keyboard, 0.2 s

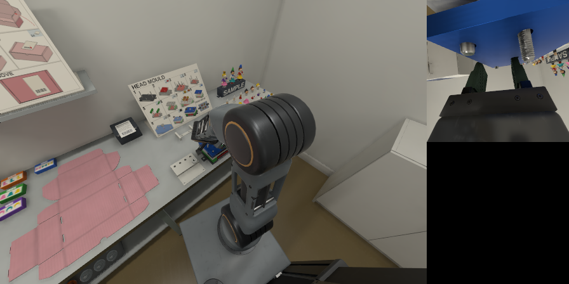R 50 514 453, 50 75 44, -64 -3 77, 48. Base. Head -27 49. Camera 612, 0 76 65, 100 0 0

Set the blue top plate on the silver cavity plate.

> z15
